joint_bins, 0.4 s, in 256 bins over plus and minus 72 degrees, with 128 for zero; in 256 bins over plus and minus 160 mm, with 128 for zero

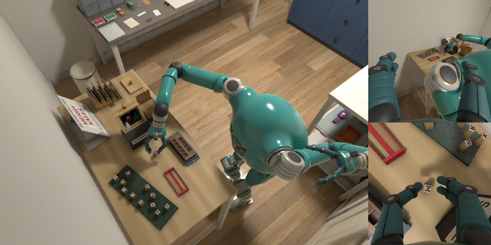R joints 99 71 -62 110 -94 63 -95, 566 -111 58, 37 40 -84, 90 -39 21, 28, tips 0 -23 146, 12 22 147, -12 22 147. L joints -44 -4 133 129 5 92 -126, 0 302 311, 94 -32 -9, -32 -95 -2, 126, tips 0 75 145, 12 -74 147, -12 -74 147. Torso joints 403. Base. Camera 586 529 1245, -16 -53 -84, -94 33 -3

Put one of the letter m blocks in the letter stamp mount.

134 121 125 119 133 141 124 58 128 128 128 128 128 128 128 128 128 128 128 128 128 128 128 128 255 128 128 128 128 128 128 128 128 128 128 128 128 128
